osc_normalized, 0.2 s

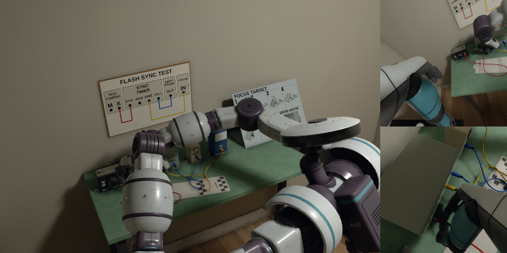R 911 133 36, 42 38 -82, -29 -80 -52, 0, tips 26 43 133, 28 68 135, 9 56 78. L 592 424 325, 0 0 -100, -100 0 0, 119, tips 22 14 152, 30 -130 154, 6 -130 154. Base. Camera -294 1024 1162, 62 -61 -50, -72 -69 -6

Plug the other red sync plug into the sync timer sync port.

[0.021, -0.009, 0.003, 0.000, 0.000, 0.000, 1.00, 0.000, 0.000, 0.000, 0.000, 0.000, 0.000, 0.000, 0.000, 0.000, 0.000, 0.000, 0.000, 0.000, 0.000, 0.000, -1.00, 0.000, 0.000, 0.000, 0.000, 0.000, 0.000, 0.000, 0.000, 0.000, 0.000, 0.000, 0.000]
